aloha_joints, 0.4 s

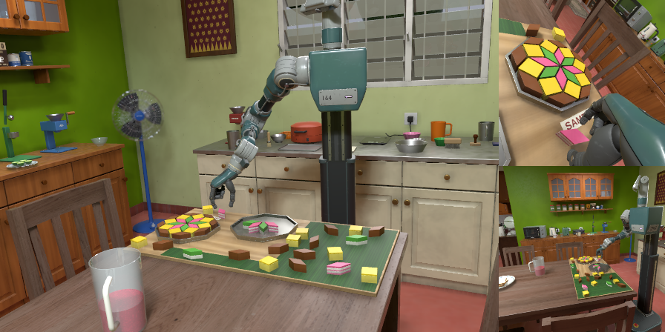R joints -48 34 14 127 -4 -74 87, 231 -409 812, 1 1 -100, 38 -93 0, 27, tips 15 18 124, 15 76 125, 7 43 74, -10 41 66, -21 39 60. Torso joints 781. Base. Camera 1658 109 1302, -94 -27 -22, -26 96 -6
[-0.833, 0.601, 0.242, 2.208, -0.066, -1.300, 1.517, 0.28, 0.015, 0.018, 0.124, 0.015, 0.076, 0.125, 0.007, 0.043, 0.074, -0.010, 0.041, 0.066, -0.021, 0.039, 0.060, 0.781, 0.000, 0.000, 0.000]

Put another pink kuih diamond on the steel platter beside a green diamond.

[-0.798, 0.568, 0.243, 2.188, -0.084, -1.367, 1.558, 0.28, 0.015, 0.018, 0.124, 0.015, 0.076, 0.125, 0.007, 0.043, 0.074, -0.010, 0.041, 0.066, -0.021, 0.040, 0.060, 0.780, 0.000, 0.000, 0.000]
